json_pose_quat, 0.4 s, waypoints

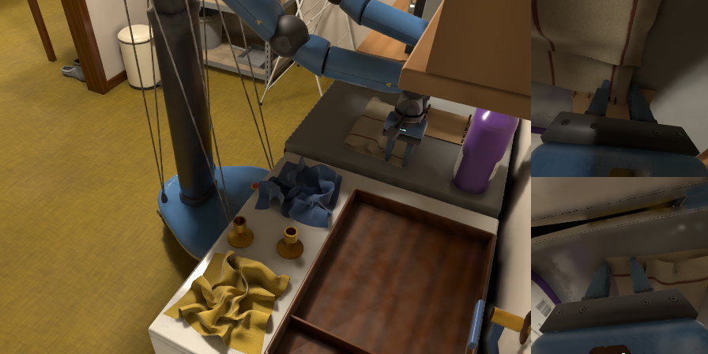R 664 -142 863, 0 0 -100, -100 1 0, 36. L 667 92 869, 1 0 -100, 1 100 0, 36. Base. Camera 757 -1108 1610, -33 66 -67, 89 45 0
{"right": {"position": [0.664, -0.142, 0.863], "rotation": [0.001, 0.705, -0.709, 0.000], "gripper": 0.036}, "left": {"position": [0.667, 0.092, 0.869], "rotation": [0.003, 0.006, 1.000, -0.001], "gripper": 0.036}, "base": [0.000, 0.000, 0.000]}

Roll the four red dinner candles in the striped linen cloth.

{"right": {"position": [0.661, -0.143, 0.861], "rotation": [-0.001, 0.706, -0.708, 0.003], "gripper": 0.030}, "left": {"position": [0.667, 0.090, 0.866], "rotation": [-0.001, 0.006, 1.000, 0.001], "gripper": 0.030}}
